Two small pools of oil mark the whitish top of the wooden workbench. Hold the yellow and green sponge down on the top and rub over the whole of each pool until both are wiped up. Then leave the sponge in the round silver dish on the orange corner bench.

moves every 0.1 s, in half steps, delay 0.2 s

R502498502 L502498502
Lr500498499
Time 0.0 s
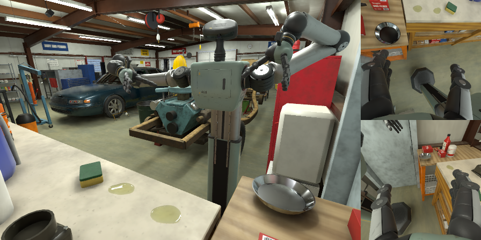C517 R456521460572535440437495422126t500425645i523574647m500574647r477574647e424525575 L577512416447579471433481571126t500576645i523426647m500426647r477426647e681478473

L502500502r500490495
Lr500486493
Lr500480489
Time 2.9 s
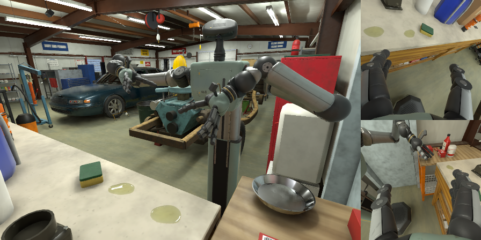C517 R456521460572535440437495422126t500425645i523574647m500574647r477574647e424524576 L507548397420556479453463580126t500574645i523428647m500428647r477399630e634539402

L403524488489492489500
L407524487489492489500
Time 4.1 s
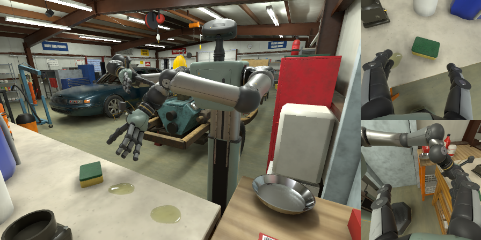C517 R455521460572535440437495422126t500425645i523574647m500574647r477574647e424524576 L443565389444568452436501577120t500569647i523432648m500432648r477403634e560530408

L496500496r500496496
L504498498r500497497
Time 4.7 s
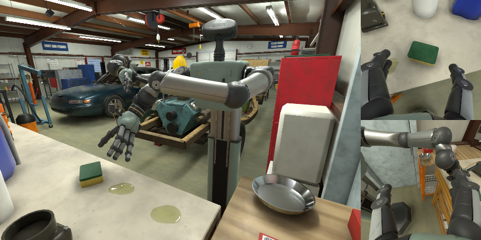C517 R456521460572535440437495422126t500425645i523574647m500574647r477574647e424524576 L438567388447568449434505575126t500572645i523429647m500429647r477400631e551527413

L504496504
hold
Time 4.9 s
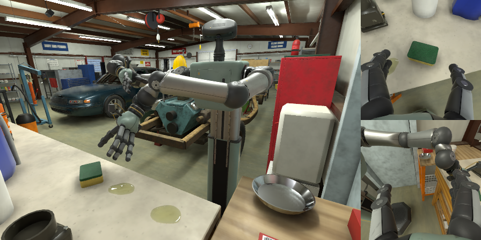C517 R456521460572535440437495422126t500425645i523574647m500574647r477574647e424524576 L437567388447568449434505575126t500573645i523429647m500429647r477398630e551527413

hold
hold
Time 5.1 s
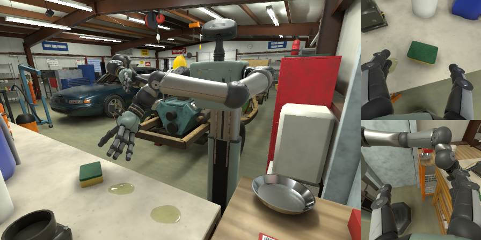C517 R455521460572535440437495422126t500425645i523574647m500574647r477574647e424524576 L437567388447568450434505575126t500573645i523429647m500429647r477398629e551527413

hold
L494506494t500499500i500501500m500501500
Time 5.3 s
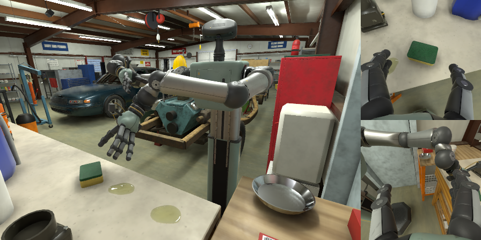C517 R456521460572535440437495422126t500425645i523574647m500574647r477574647e424524576 L438566388447568449434505575126t500573645i523429647m500429647r477398629e551527413

L483514487t500495501i500503501m500503501r500502502
L471524480500498500500t500499500i500501500m500501500r500499500e469482524
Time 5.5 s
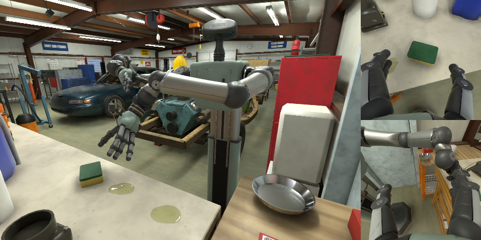C517 R456521460572535440437495422126t500425645i523574647m500574647r477574647e424524576 L437567388447568449434504575126t500573645i523429647m500429647r477398629e551527413

L464532474t500497500i500504500m500504500e462474528
L469530476t500497499e464480530
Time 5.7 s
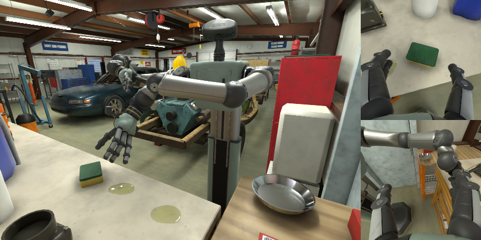C517 R456521460572535440437495422126t500425645i523574647m500574647r477574647e424524576 L435569386447568450434505575122t500570645i523431647m500431647r477398630e550527414

L477528481t500498500i500501500m500501500r500501500e468488530
L487528487t500493502i500504501m500504501r500502502e475500525
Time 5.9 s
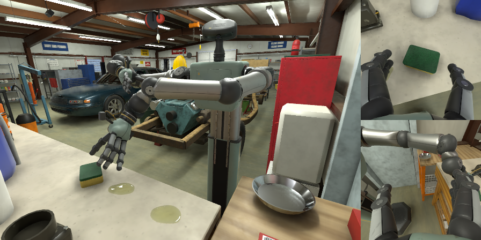C517 R455521460572535440437495422126t500425645i523574647m500574647r477574647e424524576 L430573383448568449434505575119t500569645i523433647m500433647r477398630e546524418

L493526490t500499500i500501500m500501500r500499499e479504523
L496526492t500498500i500502500m500502500e479504523
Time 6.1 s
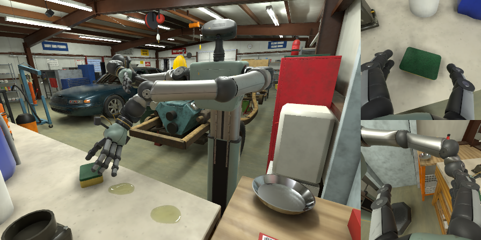C517 R455521460572535440437495422126t500425645i523574647m500574647r477574647e424524576 L427576381448568449434505575116t500568645i523433647m500433647r477400631e542522421

L496520494t500494501i500505501m500505501r500500499e481504521
Lt500502499i500499499m500499499r500497497
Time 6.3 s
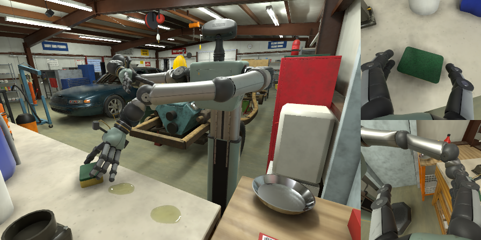C517 R456521460572535440437495422126t500425645i523574647m500574647r477574647e424524576 L426580380447568449434505575112t500565646i523435647m500435647r477400632e541523422

L502502502t500497500i500502500m500502500r500498498
Lt500503499i500497499m500497499
